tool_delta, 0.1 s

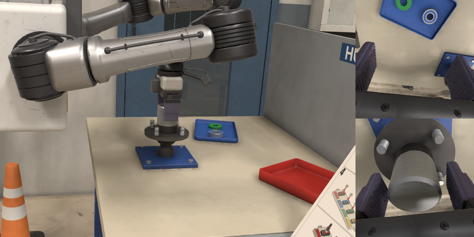R -8 334 1219, 0 100 0, 23 0 -97, 77. L 158 205 1495, 0 100 0, 23 0 -97, 94. Base. Camera 471, 2 28 96, 100 -6 0

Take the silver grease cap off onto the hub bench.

R500500500500500500460 B500500500
